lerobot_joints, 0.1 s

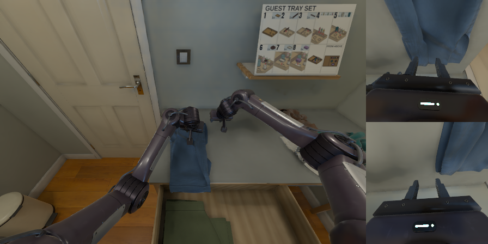R joints 73 37 -71 75 -65 -32 114, 692 -204 911, 53 1 -85, -1 100 0, 44. L joints 38 -9 -24 78 -60 -89 75, 603 -53 912, 46 -10 -88, 21 98 0, 44. Torso joints 700. Base. Head 0 43. Camera 140 -2 1416, 73 0 -69, 0 -100 0
{"right_j1.pos": 73.2, "right_j2.pos": 36.7, "right_j3.pos": -70.9, "right_j4.pos": 75.1, "right_j5.pos": -64.6, "right_j6.pos": -31.8, "right_j7.pos": 114.0, "right_grip.pos": 40, "left_j1.pos": 38.4, "left_j2.pos": -9.5, "left_j3.pos": -24.1, "left_j4.pos": 78.1, "left_j5.pos": -60.1, "left_j6.pos": -88.6, "left_j7.pos": 74.7, "left_grip.pos": 40, "t1.pos": 699.9, "forward.pos": 0.0, "left.pos": 0.0, "turn_left.pos": 0.0, "pan.pos": 0.1, "tilt.pos": 43.0}

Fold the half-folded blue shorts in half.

{"right_j1.pos": 73.0, "right_j2.pos": 36.0, "right_j3.pos": -71.1, "right_j4.pos": 74.0, "right_j5.pos": -63.9, "right_j6.pos": -32.0, "right_j7.pos": 113.7, "right_grip.pos": 40, "left_j1.pos": 37.2, "left_j2.pos": -9.3, "left_j3.pos": -23.5, "left_j4.pos": 79.2, "left_j5.pos": -60.6, "left_j6.pos": -89.2, "left_j7.pos": 74.6, "left_grip.pos": 40, "t1.pos": 699.8, "forward.pos": 0.1, "left.pos": 0.0, "turn_left.pos": 0.0, "pan.pos": 0.0, "tilt.pos": 43.0}
